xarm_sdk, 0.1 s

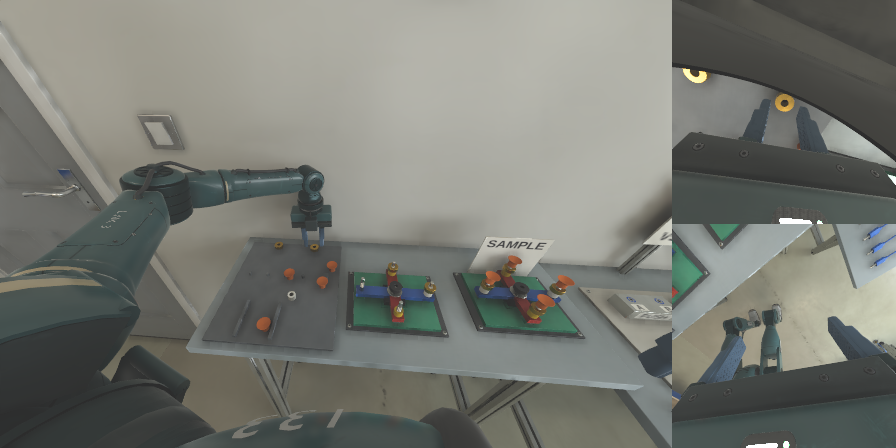R 331 -279 258, 0 0 -100, 0 -100 0, 110. L 546 313 46, 0 0 -100, 46 -89 0, 36. Base. Camera 108 36 506, 72 33 -61, 42 -91 0
right.set_servo_cartesian([330.9, -279.5, 258.0, -180.0, 0.0, -0.1])
right.set_gripper_position(850)
left.set_servo_cartesian([546.3, 313.1, 45.9, 180.0, 0.0, 27.2])
left.set_gripper_position(277)
base.move(0.0, 0.0, 0.0)

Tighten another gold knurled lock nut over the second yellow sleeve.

left.set_servo_cartesian([546.0, 312.7, 45.6, 179.9, -0.1, 27.2])
base.move(-0.2, -0.1, 0.0)
